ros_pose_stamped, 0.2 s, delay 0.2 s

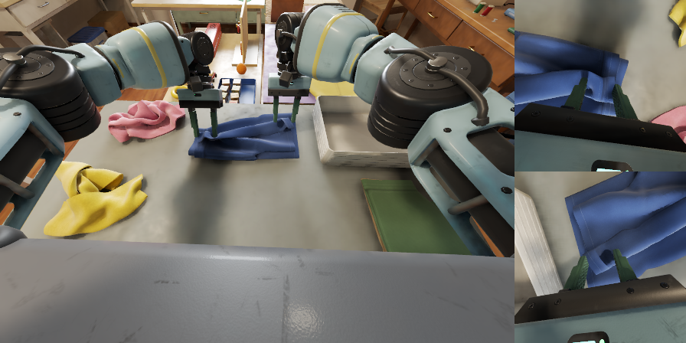R 625 -67 48, -27 -1 -96, -1 100 -1, 45. L 564 173 36, -54 -1 -84, -1 100 -1, 45. Base. Camera 203 2 425, 51 2 -86, 4 -100 0
right_pose: {position: {x: 0.6250, y: -0.0675, z: 0.0480}, orientation: {x: 0.004, y: -0.990, z: 0.003, w: 0.139}}
right_gripper: {position: 0.0452}
left_pose: {position: {x: 0.5645, y: 0.1727, z: 0.0357}, orientation: {x: 0.004, y: -0.960, z: 0.006, w: 0.281}}
left_gripper: {position: 0.0449}
base: {forward: 0.0000, left: 0.0000, turn_left: 0.000}

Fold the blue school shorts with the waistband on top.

right_pose: {position: {x: 0.6330, y: -0.0746, z: 0.0736}, orientation: {x: 0.001, y: -0.994, z: 0.002, w: 0.112}}
left_pose: {position: {x: 0.5682, y: 0.1795, z: 0.0617}, orientation: {x: 0.001, y: -0.973, z: 0.002, w: 0.231}}
